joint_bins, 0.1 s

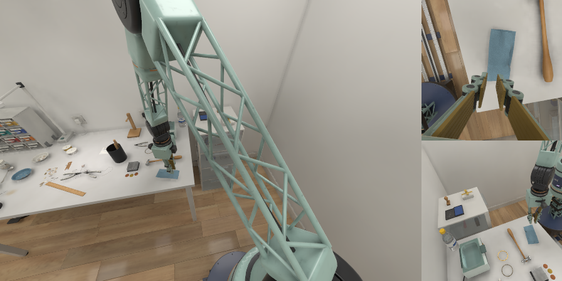R joints -29 44 115 -1 21 139, 637 337 97, 1 0 -100, 95 -33 1, 22. Torso joints 143. Camera 62 194 830, 73 -14 -67, -19 -98 0

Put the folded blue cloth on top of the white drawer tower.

123 132 126 116 123 142 33 128
